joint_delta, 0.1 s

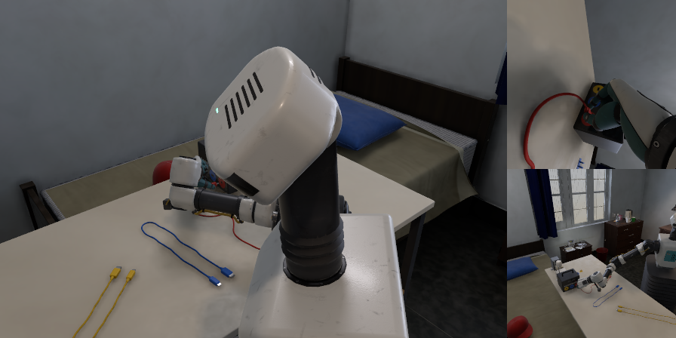R joints 13 55 79 -2 -78 22, 376 -727 43, -48 -55 -68, 76 -65 0, 1, tips 16 35 124, 16 58 126, 6 45 63, -10 43 56, -22 42 51. Torso joints 244. Base. Camera 30 368 767, 16 -85 -51, -98 -18 -1

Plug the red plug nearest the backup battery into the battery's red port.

R494506492506508506499t501508498i501492498m500500500r500500500l501500500 B500500500
